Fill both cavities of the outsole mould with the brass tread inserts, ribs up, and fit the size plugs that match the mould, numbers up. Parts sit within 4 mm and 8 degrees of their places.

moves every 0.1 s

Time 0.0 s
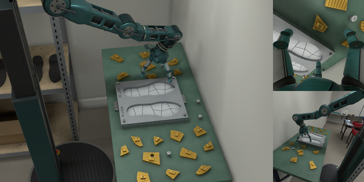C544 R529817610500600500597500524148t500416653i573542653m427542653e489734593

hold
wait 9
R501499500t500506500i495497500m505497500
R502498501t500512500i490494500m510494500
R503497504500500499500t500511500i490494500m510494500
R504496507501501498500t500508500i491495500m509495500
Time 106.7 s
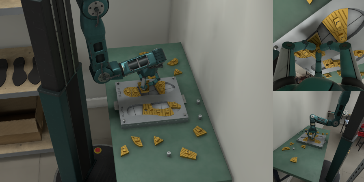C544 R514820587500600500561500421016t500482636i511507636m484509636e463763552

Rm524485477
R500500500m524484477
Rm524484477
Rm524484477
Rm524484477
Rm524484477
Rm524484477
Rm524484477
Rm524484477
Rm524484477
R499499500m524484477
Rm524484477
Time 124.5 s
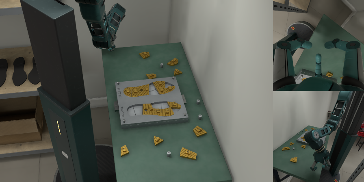C544 R461819664499600499599501511038t500472637i523513636m476514636e462757603

R557500503500529499500
R569500504500535499500
R572501504500536499500
R569502505501534499500
R560504504501529499500
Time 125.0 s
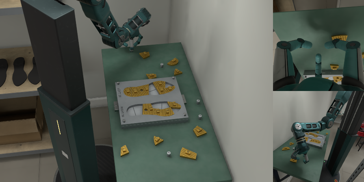C544 R497820665499600500588501452038t500472637i523514636m476514636e474756603

R550507503500524499500
R539509502500518499500
R529510502501513498500
R517510501501508499500
R508509501500504499500
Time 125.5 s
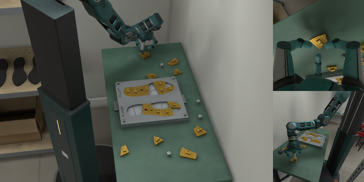C544 R513825665499600500572501431038t500472637i523514636m476514636e483752605

R503506501
hold
R500502500
hold
hold
hold
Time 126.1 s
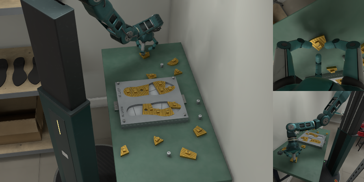C544 R513826666500600500572500431038t500472637i523514636m476514636e484751606

R499507499t500506500i496498500m504498500
R499513499
R500514499t500505500i496498500m504497500
R501510500t500503500i496498500m504497500
R501506500t500503500i496498500m504497500
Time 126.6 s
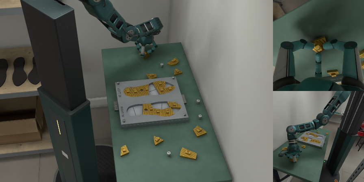C544 R513831665500600500572500431027t500478637i519511636m481511637e485750607

R500503500t500503500i496498500m504497500
Rt500498500i496498500m504497500
Ri496498500m501500500
Ri496498500
Ri496498500
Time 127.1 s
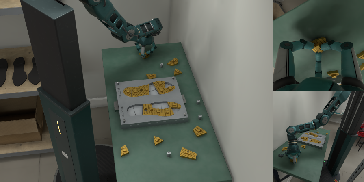C544 R513832665500600500572500431021t500478637i513508636m484509637e485750607

Rt500501500i499500500m501500500
Rt500509495i491495493m511494493
Rt500517490i482490484m520488484
Rt500517488i480488480m522487480
Rt500513491i483490485m518490485
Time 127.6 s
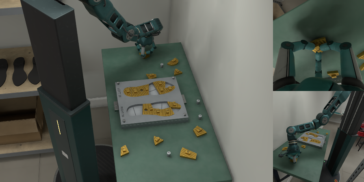C544 R513832665500600500572500431016t500481636i512507635m486508636e485750607

hold
R500498501
R500489501
R500477500
R500469496501496500500
R501466491502491499500t500514491i482490484m519489484
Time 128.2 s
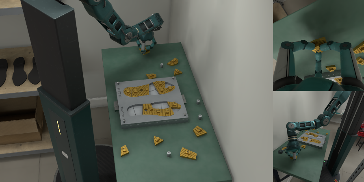C544 R513822664500600501575500434016t500481636i512507636m486508636e483752604

R502470483504482496500t500516489i480488481m521488481
R503478475506472493500t500518487i478487478m523487478
R504485468509465488500t500519486i477487476m524487477
R504488465512461482500
R503489463513461475500
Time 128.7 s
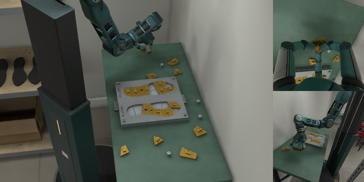C544 R515812650518596522598486483016t500481636i512507636m486508636e476759592

R503490464511463471500
R503492463504464469500
R504495462496464469500
R505498460487463471500
R507499459480463474500
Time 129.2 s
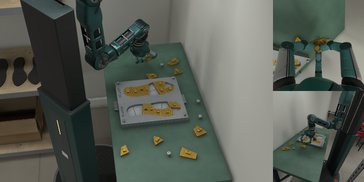C544 R518809630542581540567442547016t500481636i512507636m486508636e457763574

R507500459475464478500
R507501459471465483500
R507503460469465490500
R507505462468465497500
R508508464470466506500
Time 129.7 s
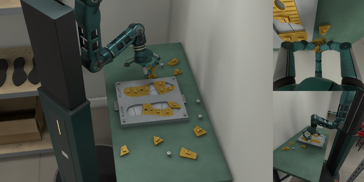C544 R520811608535591522508474596016t500481636i512507636m486508636e452763570

R509508467473468512500
R509509468477468514500
R508510467482467514500
R506509468488469512500
R505507471493472508500
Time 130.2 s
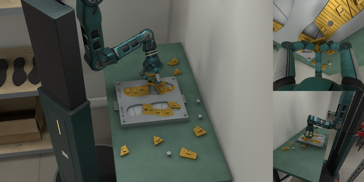C544 R523816591504600503456499590016t500481636i512507636m486508636e455763573

R504507476496477505500m524487478
R503507482497482503500m524487478
R502507490498489501500m524487477
R501506495500495500500m525487477
R501504498500498500500m525488477
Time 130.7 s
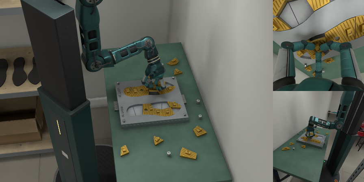C544 R523819584499600501436499577016t500481636i512507636m486508636e452763571

R501502499m525488477
R501501500m525488477
Rm525488477
R500500501m525488477
Rm525488477
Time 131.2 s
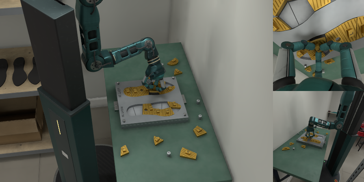C544 R524820584499600500436499577016t500481636i512507636m486508636e452763571

Rm525488477
Rm525488477
Rm525488477
Rm525488477
Rm525488477
R499502499m525488477
R498506499499499500500m525488477
R498508499m525488477
R499507500m525488477
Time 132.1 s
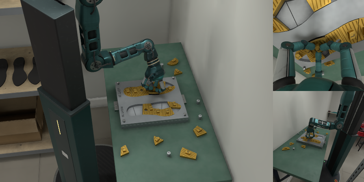C544 R523823584499600500435500576016t500481636i512507636m486508636e452763571

R500506500m525488477
R500506500m525488477
R500505500m525488477
R500504500m525488477
R500503500m525488477
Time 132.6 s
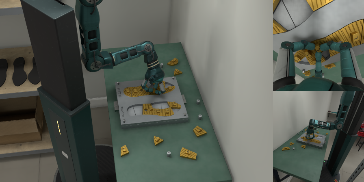C544 R523826584499600500435500576016t500481636i512507636m486508636e452763571

R500503499500501500500m525488477
Rm525488477
Rm525489477
Rm525489477
Rm525489477
Rm525489477
Rm525489477
R500500500t500515490i481490484m520491484
Rt500505497i493496495m508497495
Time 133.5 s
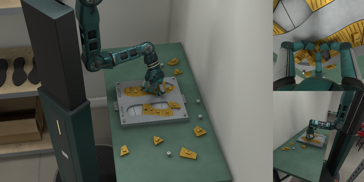C544 R523827583499600500436500577016t500481636i512507636m486508636e452763571

R500501501t500499500i501500500m500500501
Rt500498500m499501500
R499500500t500498500i502501500m498501500
Rt500498500i502501500m498501500
R499498500t500495500i506504500m494503500
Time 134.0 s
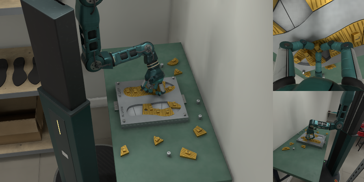C544 R523827584499600500436500577021t500478636i514508636m484509636e452763571

R500495500t500491500i510506500m492505500
R500492500500499500500t500495500
R500488502t500499500
R499485506500497500500
R499486517500491500500
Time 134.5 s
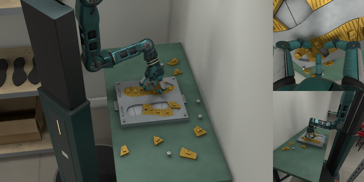C544 R523822585500600500434500576038t500472636i523514636m476514636e452763571

R498489530500485500500t500501500
R497494544500480500500
R496498552501476500500
R496502551501477500500
R496504545501480500500
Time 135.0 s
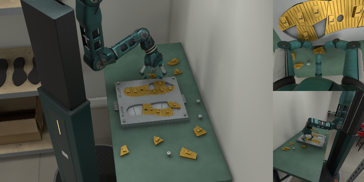C544 R522819607500600499412501547038t500473636i524514636m476514636e456763573

R497508535501485500500
R498511525501489500500
R499513514501494500500
R499513507501497500500
R500510502
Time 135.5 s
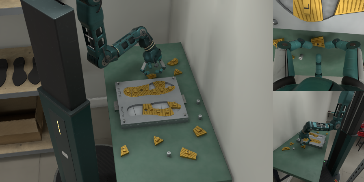C544 R521825619500600500405500531038t500473636i524514636m476514636e459763577

R500505501
R500502500
hold
hold
hold
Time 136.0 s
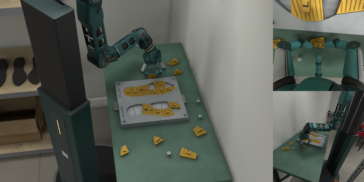C544 R521826619500600500405500531038t500473636i524514636m476514636e459763577

R500507500t500505500i496498500m504498500
R500514499
R500514499i496498500m504498500
R501510500t500503500i496498500m504497500
R500506500i496498500m504498500
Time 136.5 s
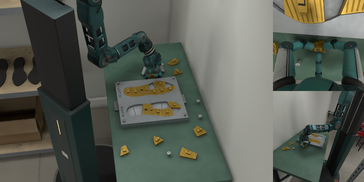C544 R521832619500600500405500531026t500479636i519511636m481511637e459763577

R500503500t500503500i496498500m504497500
Rt500503500i496498500m504497500
Rt500504500i496498500m504497500
Rt500498500i501500500m504497500
Rt500500499i499500500m501500500
Rt500508495i489494493m510494492
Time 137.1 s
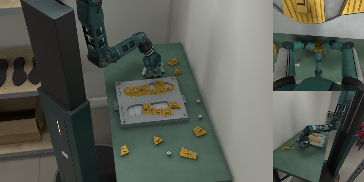C544 R521832619500600500405500531020t500480636i516509637m486508637e459763577

Rt500515491i482489486m517490485
Rt500514491i482489485m518490484
hold
hold
R500488500
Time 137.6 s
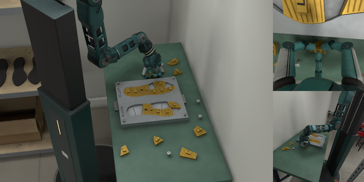C544 R521832619500600500405500531016t500482636i514508636m487507636e459763577

R500476500500501501500
R500469497500506500500
R499468493500512499500t500514490i481489484m519489483
R498472487501523499500t500516488i479488481m521488480
R497480481503534498500t500518487i477487478m523487478
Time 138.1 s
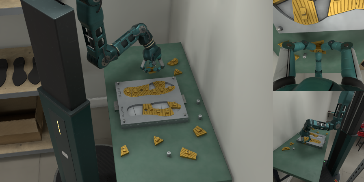C544 R521818616501600501412501548016t500482636i514508636m487507636e459763576

R497487477505543496500t500519486i476487477m524486477
R496492474508548494500
R496493474511549491500i476487477m524486476
R495493475514549489500
R495493477517547487500
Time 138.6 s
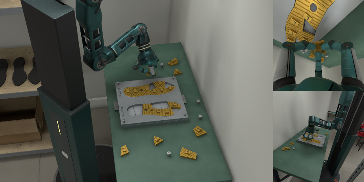C544 R519813604520597511478494597016t500482636i514508636m487507636e454763571

R496493477520546487500
R498493478522545489500
R499494479523545492500
R500496480523545496500
R502497480524546499500
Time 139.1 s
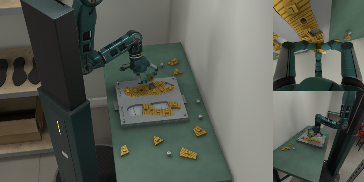C544 R518809592550585517551455573016t500482636i514508636m487507636e441762565

R504498480524546502500
R505499481525545504500
R506499481525545505500
R508500481524545506500
R510501481523545508500
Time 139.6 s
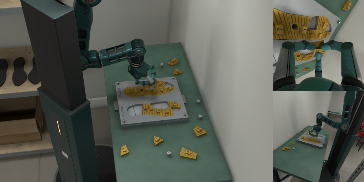C544 R521809582556582508582445487016t500482636i514508636m487507636e438762572

R512501482523545510500
R514502482521545512500t500519485i475487477
R515504482519545515500i475487477
R516506482516545519500i475487477
R516507482514544521500i475487477
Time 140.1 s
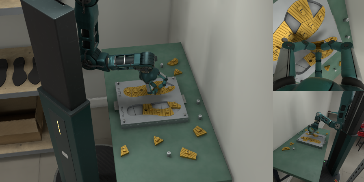C544 R527811571537593499546481414016t500482636i514508636m487507636e451763573

R516509482512543520500i475487477
R515511482509542518500i475487477
R513509484506537514500i475488477
R511507486504532511500i475488476
R508506490502524508500i475488476
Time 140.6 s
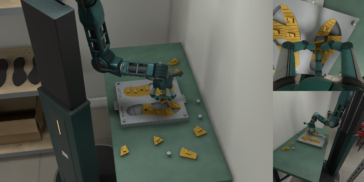C544 R534817562507600500479501402016t500482636i514508636m487507636e465763569

R506505492501517506500i475488477
R504505495500511504500i475488477
R502504497500505502500i475488477
R500503500i475488477
R500502500500501500500i475488477
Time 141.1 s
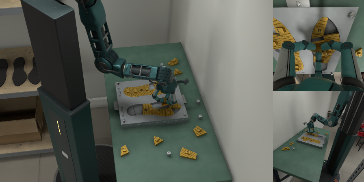C544 R536819560500600501462500408016t500482636i514508636m487507636e468762567

Ri475488477
R499500500i475488477
R499500500i475488477
Ri475488477m524487477
Ri475488477
Ri475488477
Ri475488476
Ri475488476
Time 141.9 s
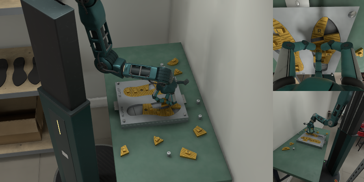C544 R536820560500600500461500408016t500482636i514508636m487507636e467762567

R500500500i475488476
R501503500501500500500i475488477
R501506500502500500500i475488477
R501507500t500519484i475488476
R500507500i475488476
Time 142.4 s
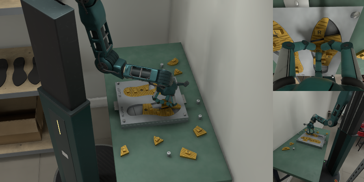C544 R536823560500600502461502408016t500482636i514508636m487507636e468762567

R500506500i475488477
R500506500i475488477
R500505500i475489477
R500506500i475489477
R501504500i475489476
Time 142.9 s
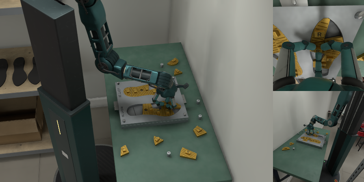C544 R536826560500600502461502408016t500483636i514508636m487507636e468762567

R502502500i475489476
Ri475489476
Ri475489477
Ri475489476
Ri475489476
Ri475489476
Ri475489476
R500500500t500515489i480491484m520489484
R500501500t500505496i492497495m508496495
R500501500500501500500t500499500i500500501m500500501
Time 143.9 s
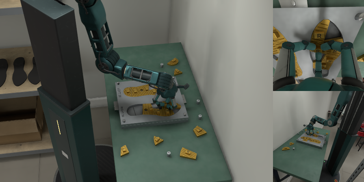C544 R537827560500600502461502408016t500482636i514508636m487507636e469762567

Rt500498500i501501500m499501500
Rt500498500i502501500m498501500
R500500500t500498500i502501500
R500498500t500495500i505503500m494503500
R500495500t500492500i509505500m490506500
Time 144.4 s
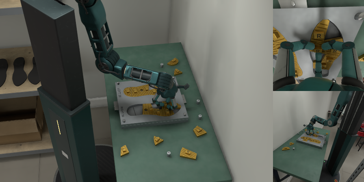C544 R537826560500600502460502408023t500478636i517510637m484509637e469762567

R500492500t500494500i507504500m492505500
R501488499500501500500
R504485496500503500500m499501500
R513486488500511501500
R523489478500519501500
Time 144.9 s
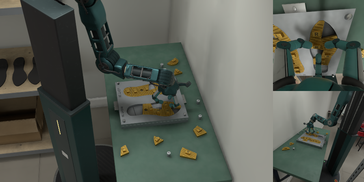C544 R539820558500600502454502411039t500472636i524514637m476514637e470762566

R535494467499529501500
R545498458499536500500
R549500455499537500500
R547501456498535500500
R540504462498531499500
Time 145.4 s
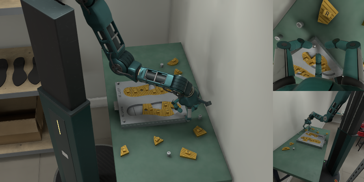C544 R561819536499600501412499453039t500472636i524514637m476514637e487756556

R533507469498525499500
R526509476499519499500
R520510482499514499500
R511512489499508499500
R505511495499504499500
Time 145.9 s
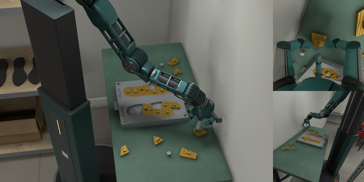C544 R573824524499600501401500484039t500472636i524514637m476514637e500747549

R502507498
R500504500
hold
R500501501
hold
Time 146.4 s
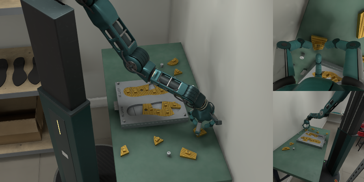C544 R573826523500600500401500485039t500472636i524514637m476514637e501746549

hold
hold
R499507500t500506501i496497500m505497500
R499513501
R500514501t500505500i496497500m505497500
R501510500t500503500i495497500m505497500
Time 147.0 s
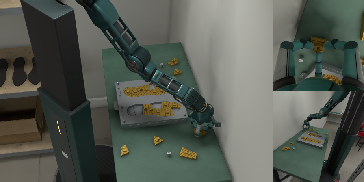C544 R573830524500600500401500485028t500478637i520512637m481511637e503744548

R500506500t500503500m505497500
R500503500t500503500i495497500m505497500
Rt500504500i495497500m505497500
Rt500504500i500500499m505497500
Rt500503497i495497496m505497496
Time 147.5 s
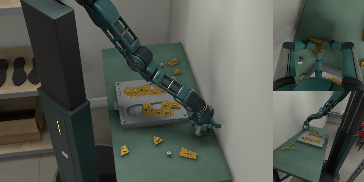C544 R574832524500600500401500485018t500482638i516509637m487508638e504743547

Rt500510492i485491488m514492488
Rt500515488i478488482m520489481
Rt500513491i481489485m518490484
hold
hold
R501489500
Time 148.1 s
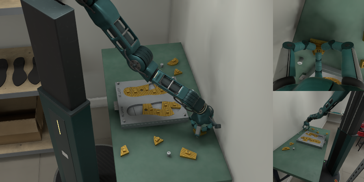C544 R573832524500600500401500485016t500483636i515509636m488507636e504743547

R500478500
R496468503500498500500
R489464508500494500500t500514490i480488483m519489482
R476470517500487500500t500515489i478487481m521488480
R463480526500480501500t500517487i476486478m523487477
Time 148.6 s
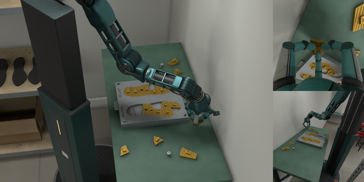C544 R567817529500600500404500472016t500483636i515509636m488507636e493752553

R451491535500472501500t500518486i475485476m524486475
R445497541500467501500
R443500542501465501500
R446500540501466501500
R452502535501469501500
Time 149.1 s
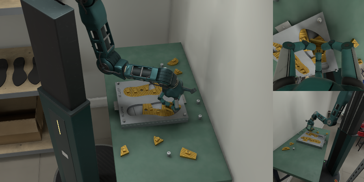C544 R539815550500600499435499424016t500483636i515509636m488507636e470762565

R460504530501473501500
R470506523501479501500
R478507517501484501500
R487507511501490501500
R493506506501495500500
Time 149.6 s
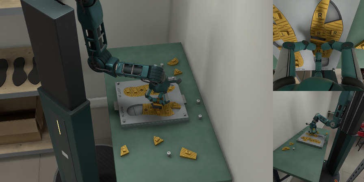C544 R527819560500600500461500408016t500483636i515509636m488507636e460763570

R497505502
R499503500
R500501500500500501500
hold
hold
